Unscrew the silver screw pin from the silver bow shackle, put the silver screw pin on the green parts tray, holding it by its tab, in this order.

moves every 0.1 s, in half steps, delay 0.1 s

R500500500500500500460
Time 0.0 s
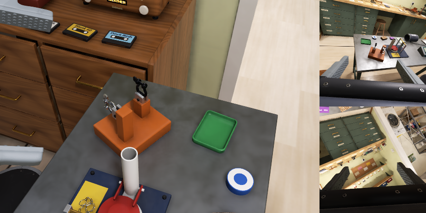C546 R479545299592534521494460591110e358514327 L442562427569543442442483420110e332509438

R500506516497494503460
R501518542492486506460
R503532571485476510500
R503546599476466512460
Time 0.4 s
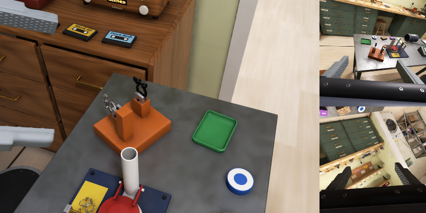C546 R479548305589538525489463592093e359514326 L442562427569543442442483420110e332509438

R504552611470458510460
R503554609467456507460
R503558607462452504467
R501562606458450501500
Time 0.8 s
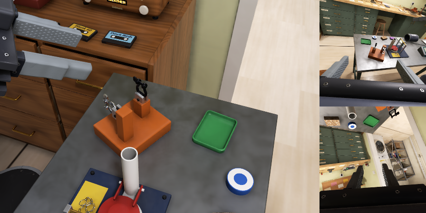C546 R480559329576552540462484591035e360513323 L442562427569543442442483420110e332509438

R501562600453446497500
R501560585450446492500
R500558573448446492500
R500554560450448494500
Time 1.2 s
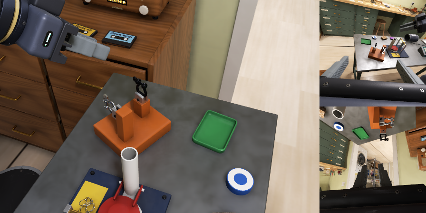C546 R480573349560566546430516569024e370509315 L442562427569543442442483420110e332509438

R499552548452446495500
R497550539451446497500
R496546530450446500500 L499498498
R495544524451444505500
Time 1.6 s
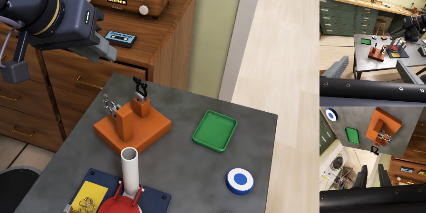C546 R480585359544581539411536526024e385506312 L442562427569543442442483420110e332509438

R495540517454446508500
R493534510462452510500
R493530504466454511500
R494530500465450515500e655560409
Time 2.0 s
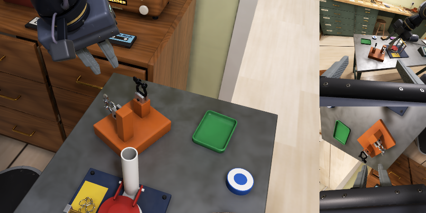C546 R479593363525594524407531478024e404506306 L442562427569543442442483420110e332509438

R496530499464446517500
R496530501468450518500
R494524498474458518500
R492516498482468514500
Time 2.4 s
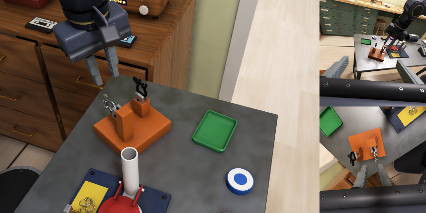C546 R478600363507600507420510440024e435519293 L442562427569543442442483420110e332509438

R495510496489478509500
R495504496495490505500
R496500499
hold
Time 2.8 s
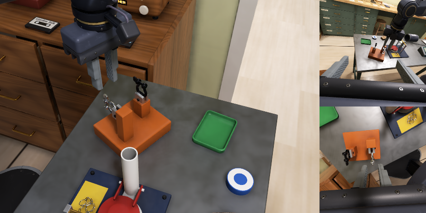C546 R478602362500600500429500430024e444524295 L442562427569543442442483420110e332509438

R498498499500500500500
R498500499
R498508501
R497516503e515512500
R497526503
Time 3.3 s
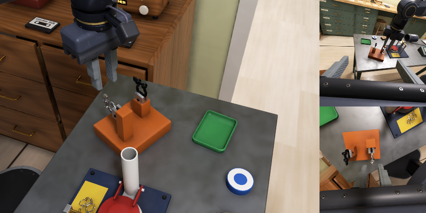C546 R478602363500600500429500430024e444524295 L442562427569543442442483420110e332509438

R495534503
R496532501
R498526499
R498518499
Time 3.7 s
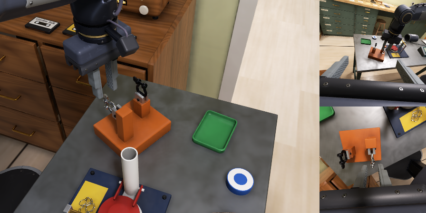C546 R477609363500600500429500430024e448527295 L442562427569543442442483420110e332509438

R498512499
hold
hold
hold
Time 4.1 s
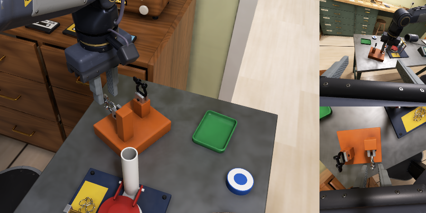C546 R477612363500600500429500430024e449528295 L442562427569543442442483420110e332509438

hold
hold
R498498499
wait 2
R498498499500502500476
hold
R498498499500500500500
hold
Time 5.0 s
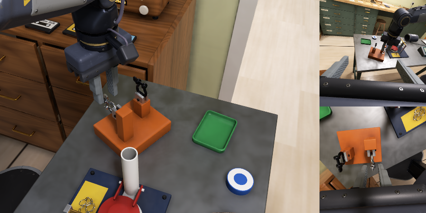C546 R477612363500600500428500430024e449528295 L442562427569543442442483420110e332509438

hold
hold
hold
hold
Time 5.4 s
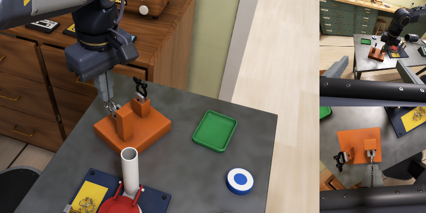C546 R477612363500600500428500430002e449528295 L442562427569543442442483420110e332509438

R498498499500476500500e508510494
R498498499500432500500
R498498499500402500500e521528483
R498498499500394500500
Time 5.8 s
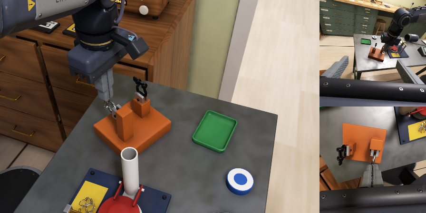C546 R477612363500600500454500411002e450529294 L442562427569543442442483420110e332509438

R496498499500392500500e526536482
R496498499500394500500
R496498499500394500500e525538486
R496498499500392500500
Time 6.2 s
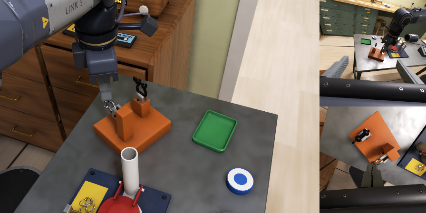C546 R477612363500600500533500405002e455536290 L442562427569543442442483420110e332509438

R496498499498392499500e524540488
R496498499498392499500
R499498498500392500500e524544490
R499498498500392500500
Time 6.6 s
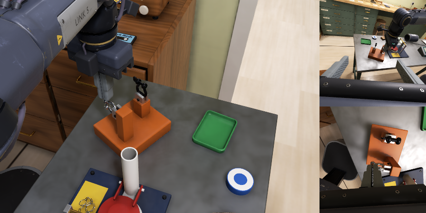C546 R477612364500600500591500458002e460545288 L442562427569543442442483420110e332509438

R499498498498394499500e522542496
R499498498498392499500
R499496498500392500500e519540497
R499496498500392500500
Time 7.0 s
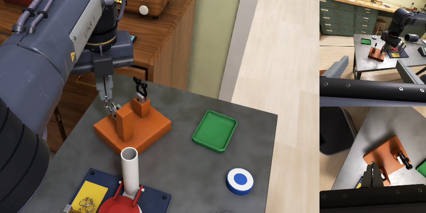C546 R477612364500600500593500536002e464554286 L442562427569543442442483420110e332509438

R499496498498390499500e518538501
R499494498498394499500
R499494498500416500500
R499494498501458498500e500500500
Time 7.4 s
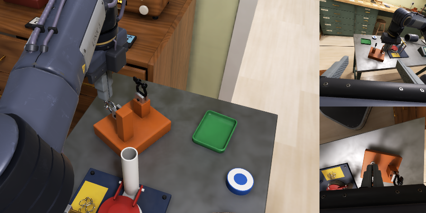C546 R477612363499600500541500591002e468562286 L442562427569543442442483420110e332509438

hold
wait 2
R498498499500500500500
hold
hold
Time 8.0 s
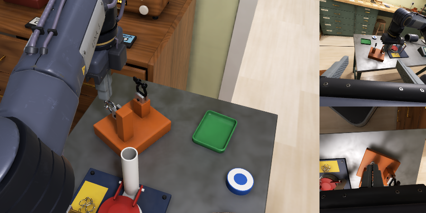C546 R477612363500600501530500595002e468562286 L442562427569543442442483420110e332509438

hold
R498498499500500500516
hold
hold
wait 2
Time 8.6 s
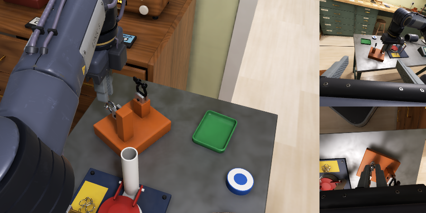C546 R477612363500600501530500595018e468562286 L442562427569543442442483420110e332509438

hold
R498498499500520500500
R498498499498566499500e492476500
R500496500500604500500
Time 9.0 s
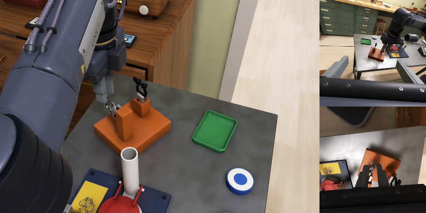C546 R477612363500600500542500591018e468562286 L442562427569543442442483420110e332509438

R500498500500618500500e481458501
R499498498500622500500
R498500499500618500500e481458503
R498498499501622498500
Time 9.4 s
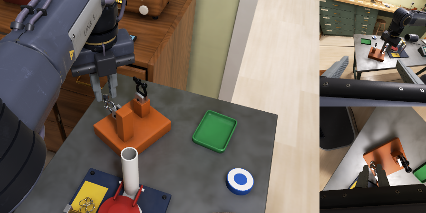C546 R477612363500600500596500527018e464553286 L442562427569543442442483420110e332509438

R498500499500620500500e477458508
R498500499500620500500e477462508
R498498499500620500500
R498498499501620498500e476458512
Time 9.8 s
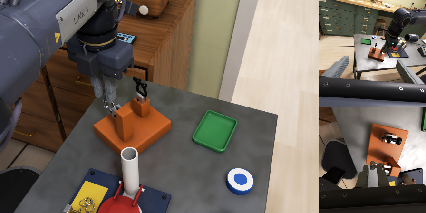C546 R477612363500600500581500442018e459543288 L442562427569543442442483420110e332509438

R498498501502622499500
R498498499502620501500e475462516
R498498499500620500500
R498498499500600500500e481472515
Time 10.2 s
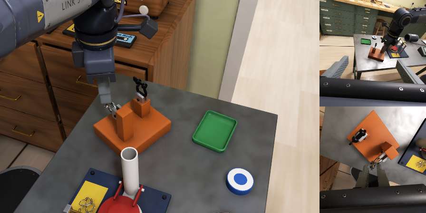C546 R477612363500600500504500400018e453534291 L442562427569543442442483420110e332509438

R498498499500554500500
hold
hold
hold
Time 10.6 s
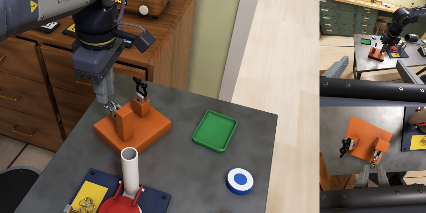C546 R477612363500600499469499405018e451530294 L442562427569543442442483420110e332509438

R498498499501500498482
hold
hold
hold
hold
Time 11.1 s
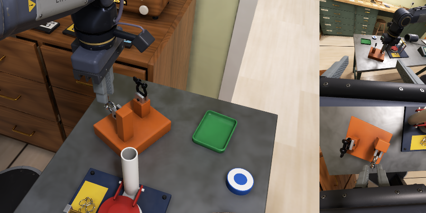C546 R477612363500600500469500405018e451530294 L442562427569543442442483420110e332509438

hold
R498498499500484500500
R498498499500442500500e513520489
R498498499500408500500
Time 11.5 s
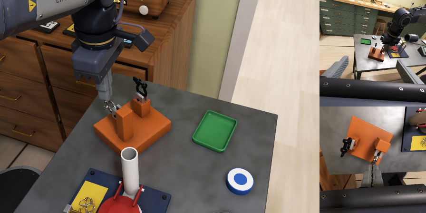C546 R477612363500600500473500404002e451530293 L442562427569543442442483420110e332509438

R498498499499396502500e525534484
R498498499500394500500
R498498499500394500500e525538486
R498498499500392500500
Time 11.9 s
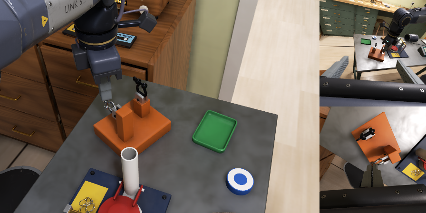C546 R477612363500600500544500410002e455537290 L442562427569543442442483420110e332509438

R498498499500392500500e526544489
R498498499498396499500
R498498499498394499500e524542494
R498498499500392500500
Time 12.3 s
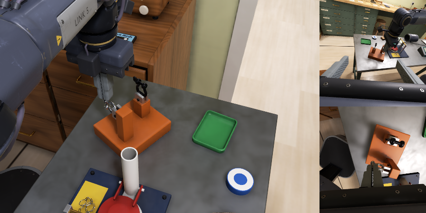C546 R477612363500600500595500469002e460545287 L442562427569543442442483420110e332509438

R498498499500392500500e523542494
R498498499500392500500
R498496499500392500500e519540499
R498496499500396500500
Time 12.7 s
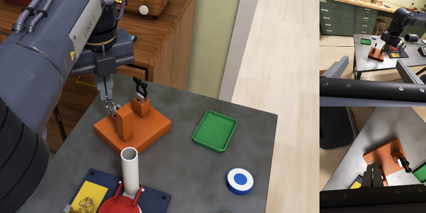C546 R477612363500600500588500547002e465554286 L442562427569543442442483420110e332509438

R498494499500394500500e516538500
R498494499500410500500
R498494499501450498500
R498494499501486498500
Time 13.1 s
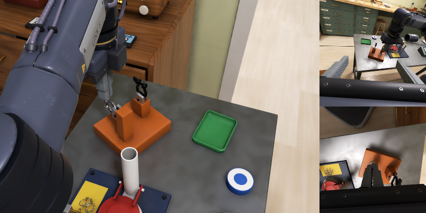C546 R477612363499600500533500594002e468562286 L442562427569543442442483420110e332509438

hold
hold
R498498499
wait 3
R498498499500500500516
hold
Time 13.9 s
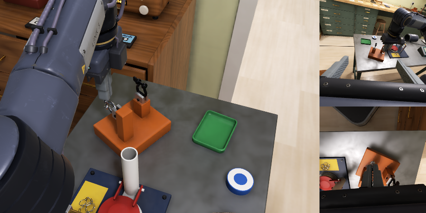C546 R477612363500600500527500596002e468562286 L442562427569543442442483420110e332509438

hold
hold
R498498499500512500500
R498498499500554500500
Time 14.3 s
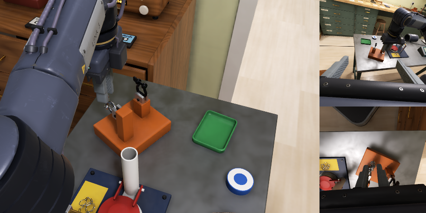C546 R477612363500600500528500596018e468562286 L442562427569543442442483420110e332509438

R498498499500596500500e485466500
R498498499500616500500
R498498499500622500500e481458501
R498498499500620500500
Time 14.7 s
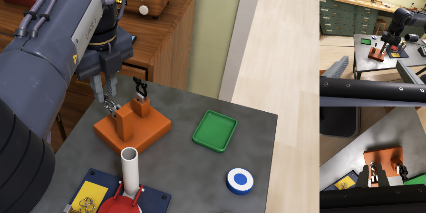C546 R477611363500600500584500555018e465555286 L442562427569543442442483420110e332509438

R498500499500620500500e478458504
R498500499500620500500
R498500499500618500500e477458508
R498498499501620498500e477460508
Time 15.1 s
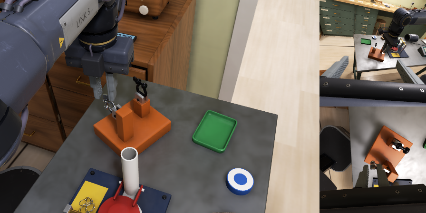C546 R477612363500600500595500469018e461546288 L442562427569543442442483420110e332509438

R498498499501620498500
R498498499502620501500e475460514
R498498499502620501500
R498500499500618500500e476464518
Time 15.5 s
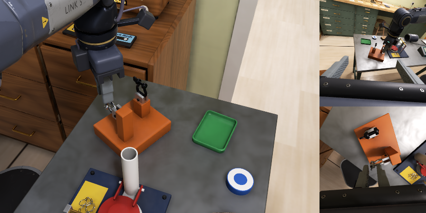C546 R477612363500600500535500406018e455537290 L442562427569543442442483420110e332509438

R498498499500610500500
R500498500500566500500
hold
R498498499
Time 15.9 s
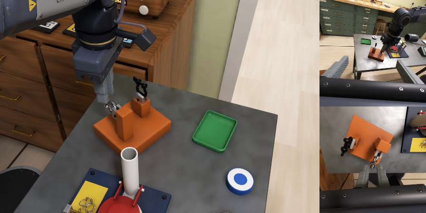C546 R477612363500600499473499404018e450530294 L442562427569543442442483420110e332509438

hold
hold
R498500499501500498482
hold
R498498499
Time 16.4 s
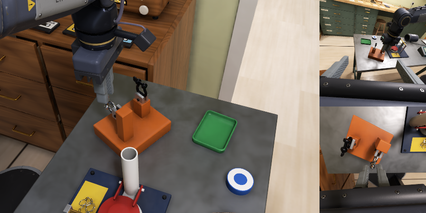C546 R477612363500600500473500404018e450530294 L442562427569543442442483420110e332509438

hold
hold
R498498499500468500500e511516491
R498498499500420500500
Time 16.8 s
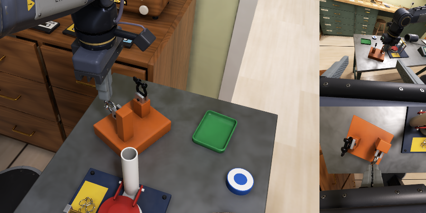C546 R477612363500600500476500403002e450529294 L442562427569543442442483420110e332509438

R498498499499390502500e526536482
R499498498500382500500e530542481
R499498498500382500500
R499498498498380499500e529544487
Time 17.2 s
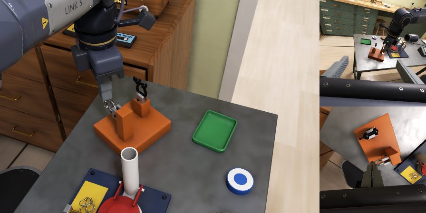C546 R477612363500600501553500415002e455537290 L442562427569543442442483420110e332509438

R499498498498380499500
R499498498500382500500e526546491
R499498498500380500500
R499496498498382499500e524544496
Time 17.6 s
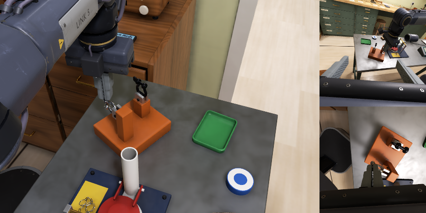C546 R477612363500600501599500488002e461546287 L442562427569543442442483420110e332509438

R499496498498382499500
R499496498498378499500e523546498
R499494498500382500500
R499494498500382500500e520544502
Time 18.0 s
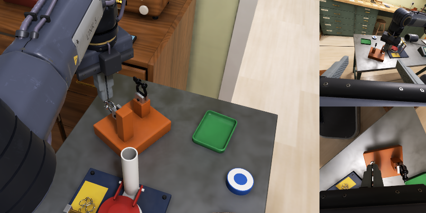C546 R477612363500600500571500570002e465556286 L442562427569543442442483420110e332509438

R499494498501412498500
R499494498501460498500
hold
R499494498498500499500
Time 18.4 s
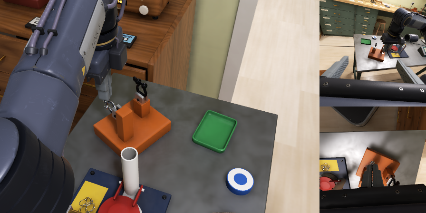C546 R477612363500600501528499596002e468563286 L442562427569543442442483420110e332509438

hold
R498498499500500500500
hold
hold
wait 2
